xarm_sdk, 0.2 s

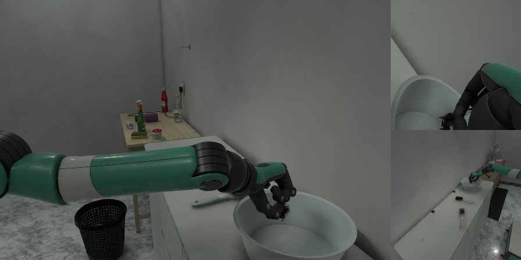R 819 -73 108, 45 -5 -89, 82 42 39, 0, tips 22 51 132, 28 65 136, 9 56 79. Camera 466 -586 477, 27 92 -28, 96 -29 -3
arm.set_servo_cartesian([818.7, -73.3, 107.9, 156.2, 13.2, 111.5])
arm.set_gripper_position(0)
arm.move_thumb(22.5, 50.8, 132.5)
arm.move_index(27.8, 65.2, 135.8)
arm.move_middle(9.0, 55.8, 78.8)

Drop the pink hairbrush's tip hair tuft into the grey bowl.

arm.set_servo_cartesian([821.6, -83.1, 86.0, 154.5, 14.3, 110.6])
arm.move_thumb(26.5, 65.8, 124.4)
arm.move_index(30.8, 51.3, 126.4)
arm.move_middle(8.9, 55.8, 78.7)
